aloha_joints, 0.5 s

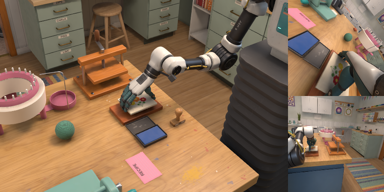R joints 6 13 101 8 -69 2, 479 -312 44, 2 -6 -100, 100 0 2, 96, tips 17 -27 115, 21 116 118, 4 116 120, -13 115 117, -28 108 100. Torso joints 462. Camera 1086 591 946, -45 -64 -62, -83 56 2
[0.097, 0.228, 1.764, 0.148, -1.197, 0.031, 1.00, 0.017, -0.027, 0.115, 0.021, 0.116, 0.118, 0.004, 0.116, 0.120, -0.013, 0.115, 0.117, -0.028, 0.108, 0.100, 0.462]

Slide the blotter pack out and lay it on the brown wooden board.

[0.093, 0.216, 1.712, 0.139, -1.148, 0.010, 1.00, 0.014, -0.025, 0.115, 0.021, 0.109, 0.121, 0.004, 0.112, 0.120, -0.013, 0.110, 0.119, -0.028, 0.108, 0.099, 0.462]
